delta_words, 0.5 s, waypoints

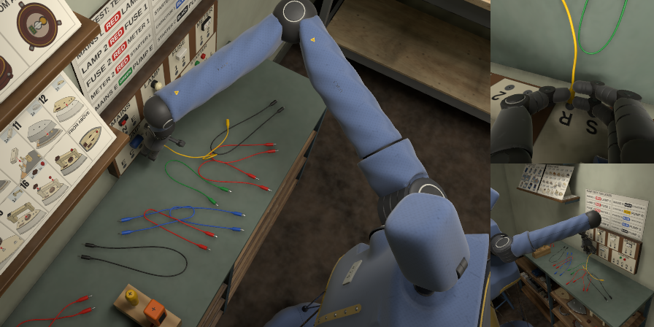R -198 1381 831, -17 92 34, -42 24 -87, 3, tips 0 -14 160, 15 10 160, -15 11 162. Base. Camera 1489, 6 87 48, 100 -7 0

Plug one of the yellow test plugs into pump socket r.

R left 5 up 8 near 1 tipaway 1 cw 1 tipleft 3 close 3t500506496i500496498m500494496 B500500500
